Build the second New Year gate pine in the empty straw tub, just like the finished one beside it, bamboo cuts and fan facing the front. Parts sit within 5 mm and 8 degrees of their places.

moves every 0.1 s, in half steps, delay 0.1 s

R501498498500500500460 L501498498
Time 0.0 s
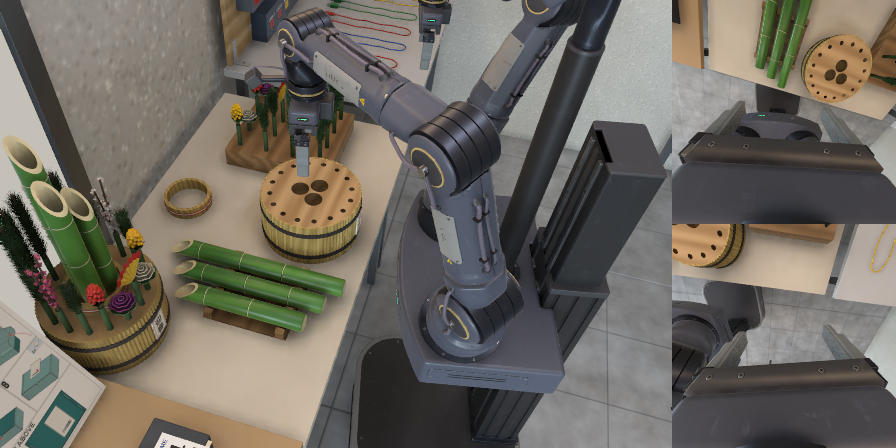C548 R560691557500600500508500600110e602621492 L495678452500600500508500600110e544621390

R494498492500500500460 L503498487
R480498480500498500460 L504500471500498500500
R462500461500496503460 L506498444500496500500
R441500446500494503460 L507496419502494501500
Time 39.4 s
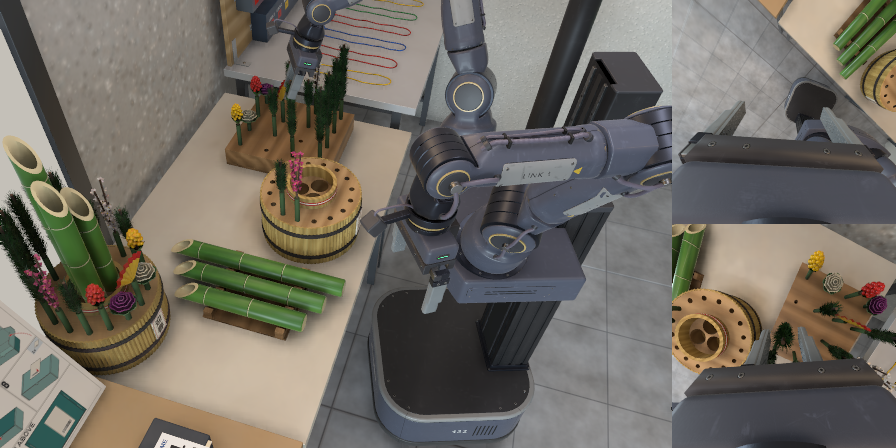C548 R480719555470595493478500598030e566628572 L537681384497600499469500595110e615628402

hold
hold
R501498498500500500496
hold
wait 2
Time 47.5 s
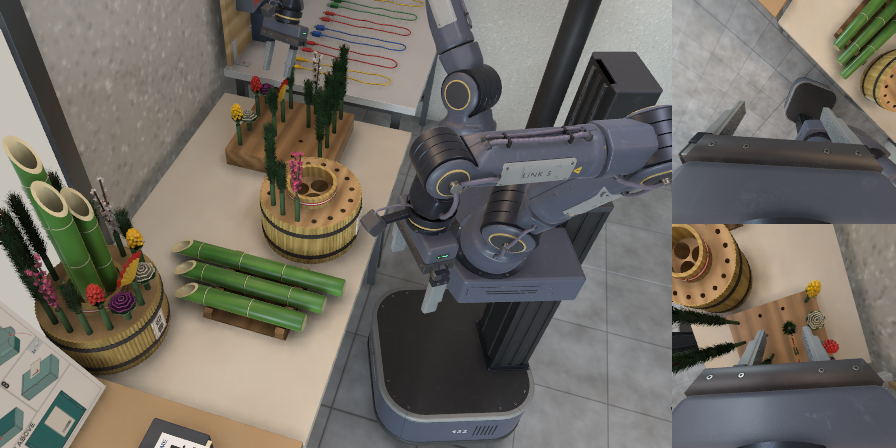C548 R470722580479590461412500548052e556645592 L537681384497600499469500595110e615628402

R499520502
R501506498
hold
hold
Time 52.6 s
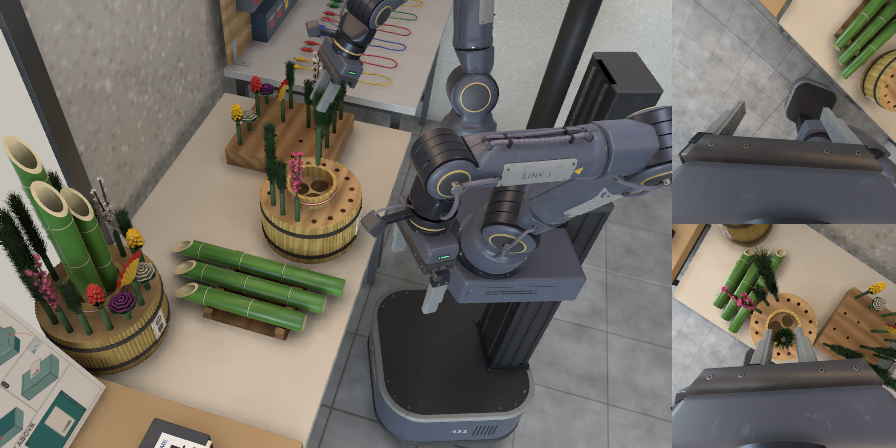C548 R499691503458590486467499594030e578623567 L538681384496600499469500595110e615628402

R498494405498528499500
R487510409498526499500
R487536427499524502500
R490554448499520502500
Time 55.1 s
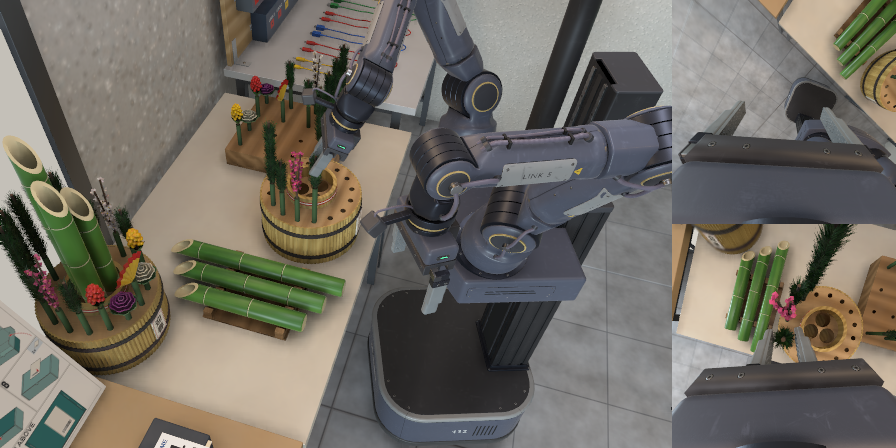C548 R497713478456590498494499600030e545630548 L537681384497600499469500595110e615628402

R500534506
R500518506
hold
hold
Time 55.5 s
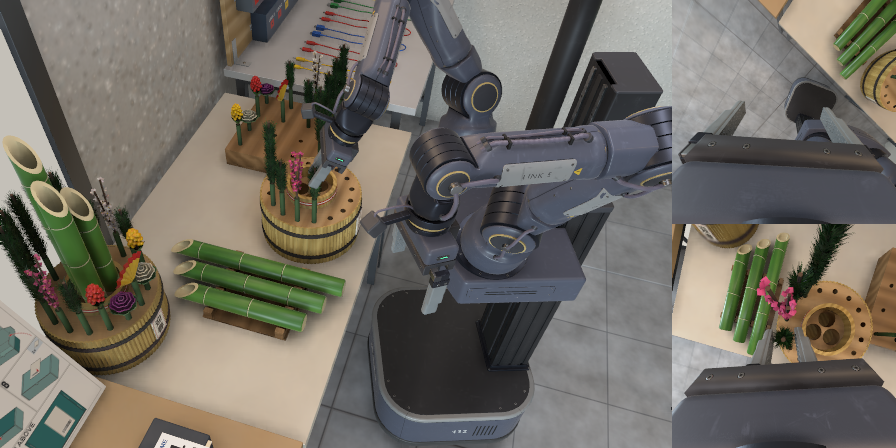C548 R496721478456590497494500600030e542632547 L537681384497600499469500595110e615628402

hold
R502498504502500501510
R502498504502500501509
hold
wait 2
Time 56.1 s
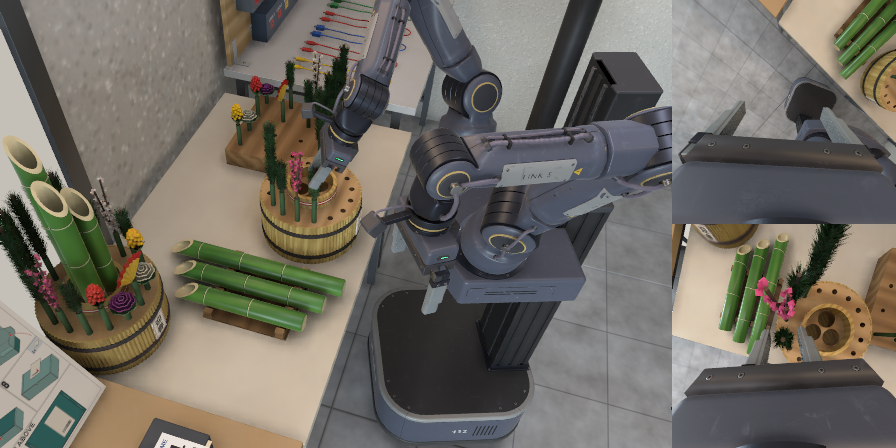C548 R496721479456590498494500600040e542632547 L537681384497600499469500595110e615628402

R503500500
R506494500
R510484501
R516470503
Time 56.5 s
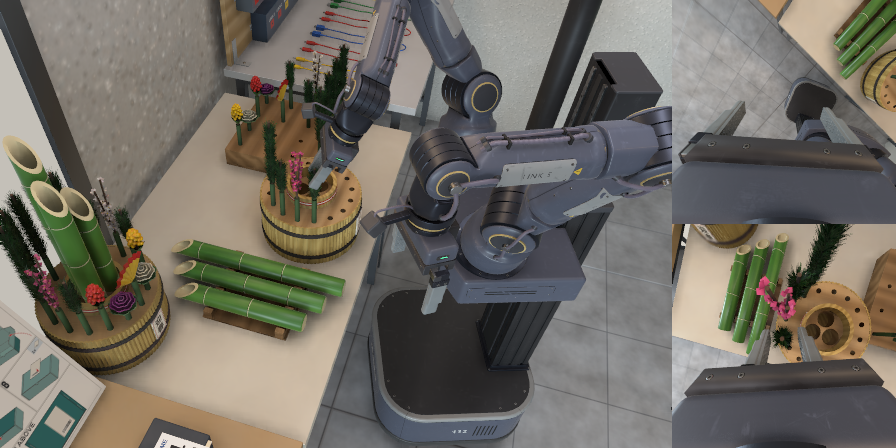C548 R497720479456590498494499600039e542632547 L537681384497600499469500595110e615628402

R521456503
R527446502
R533436502
R531432516500496497513
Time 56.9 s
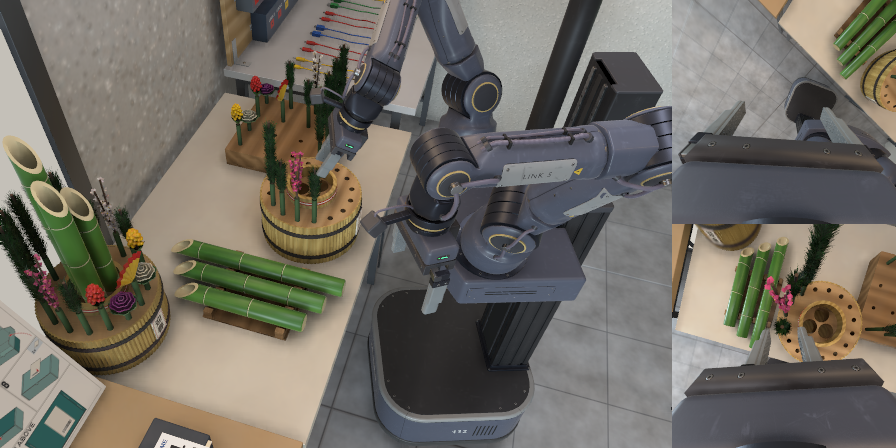C548 R501710479456590498494499600039e547629549 L537681384497600499469500595110e615628402

R522436538501486493500
R511452566502478491500
R503476588504474490500
R498494599504474490500
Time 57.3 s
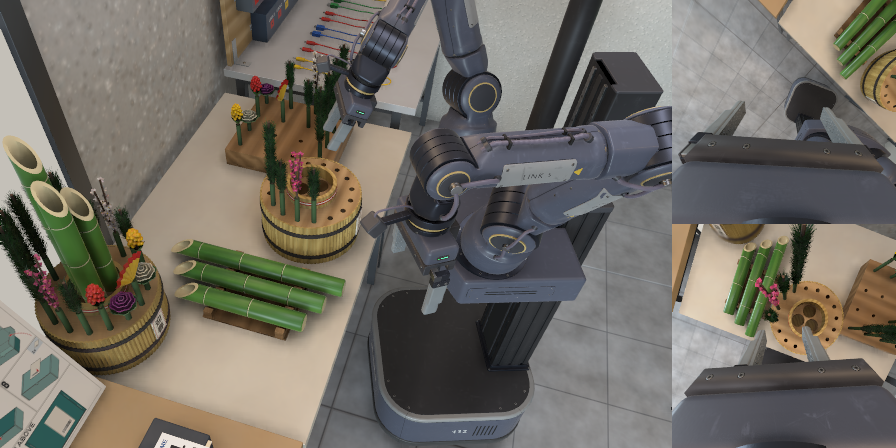C548 R505698489461592494482499598052e560625559 L537681384497600499469500595110e615628402

R494502604504474490500
R494504607505474491500
R495502605505474491500
R495502605506474490500
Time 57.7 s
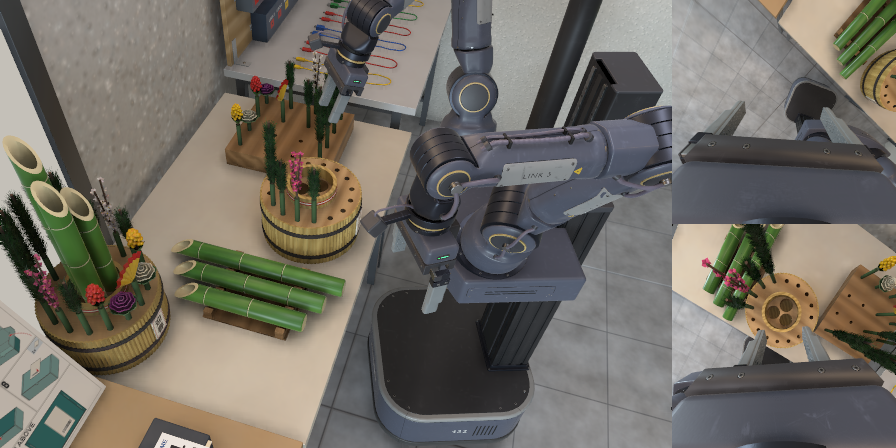C548 R504699514470595489462499592052e580623568 L538681384497600499469500595110e615628402

R494502604506474490500
R495502602505472491500
R495502605505472491500
R497508601505474491500
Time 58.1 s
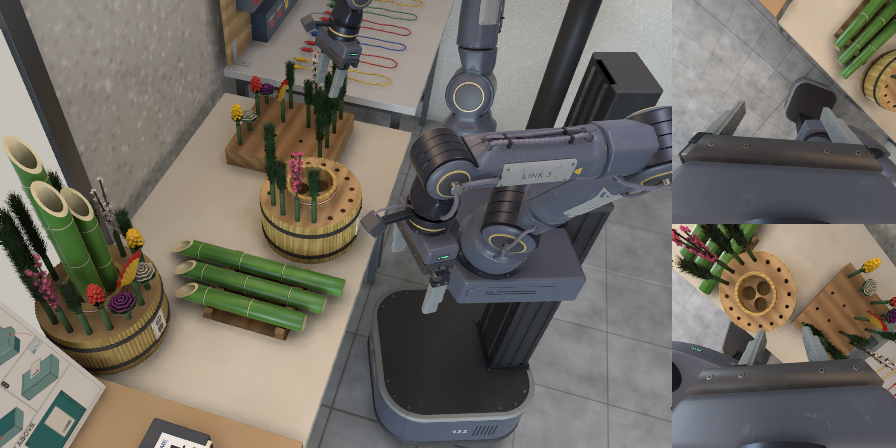C548 R503699534478597487446499584052e586623567 L538681384497600499469500595110e615628402

R495518591505476491500
R496526568504480493500
R497530537504486495500
R499524513
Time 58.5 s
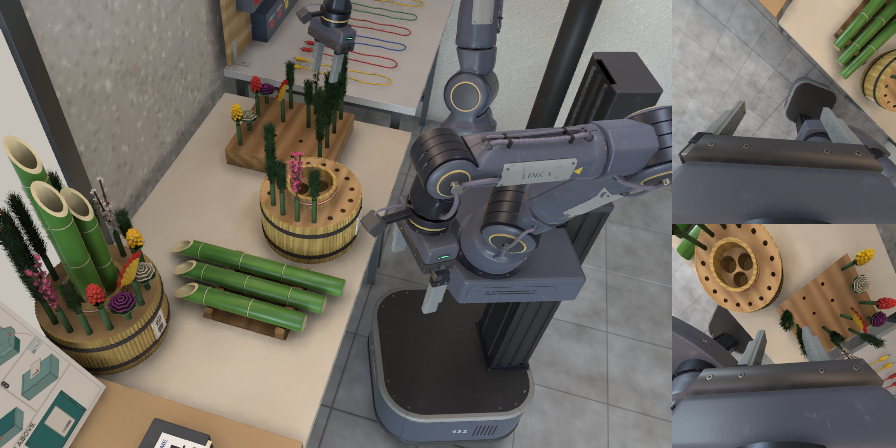C548 R501704551486598487433501574052e584623568 L537681384497600499469500595110e615628402

hold
hold
hold
hold
hold
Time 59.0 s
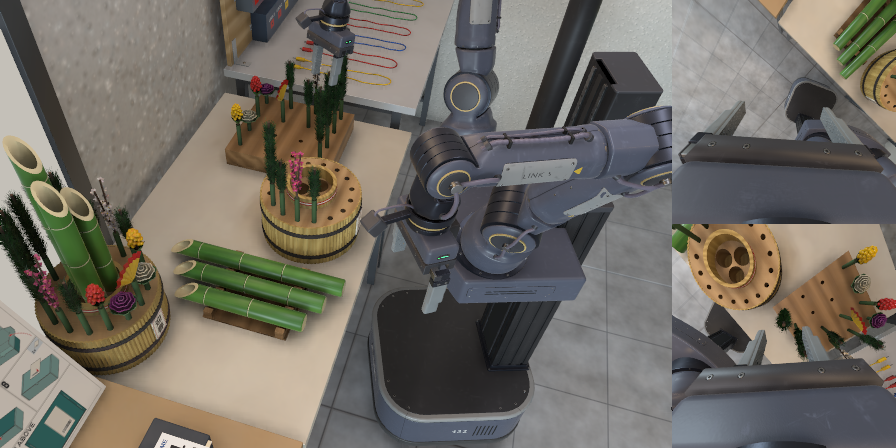C548 R501706551487598488432500573052e583624569 L538681384497600499469500595110e615628402

R500500497
hold
hold
hold
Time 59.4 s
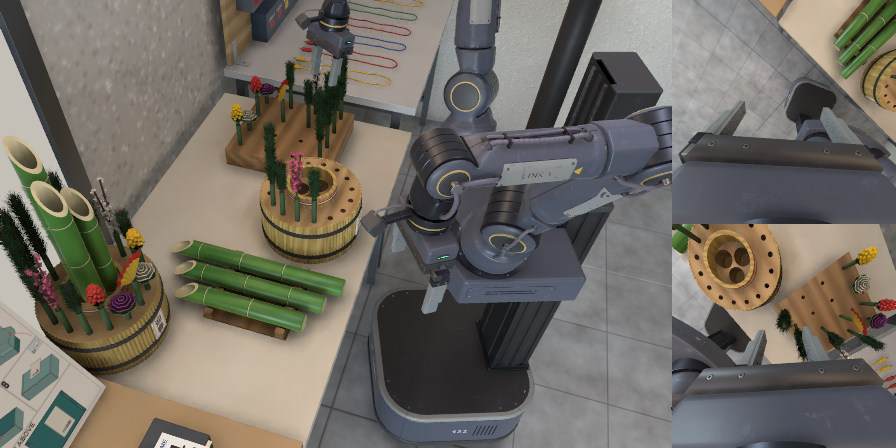C548 R501706551487598488432500573052e582624569 L537681384497600499469500595110e615628402

R500512500
R498528499501500498500
R498544496
R495552493
